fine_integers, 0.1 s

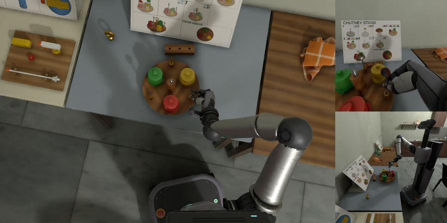R 508 -88 134, 54 50 -68, 64 -76 -5, 0, tips 13 29 105, 14 44 106, 5 37 55, -8 35 49. Base. Camera 210 71 1411, 19 -4 -98, -21 -98 0
50770,-8769,13384,-24713,-8741,-10511,0,1308,2912,10482,1379,4398,10568,504,3668,5519,-801,3509,4905,0,0,0

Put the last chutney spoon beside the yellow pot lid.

50730,-8708,13084,-24684,-8768,-10514,15,1372,3719,10233,1417,3965,10393,502,3668,5509,-800,3460,4975,3,-7,2
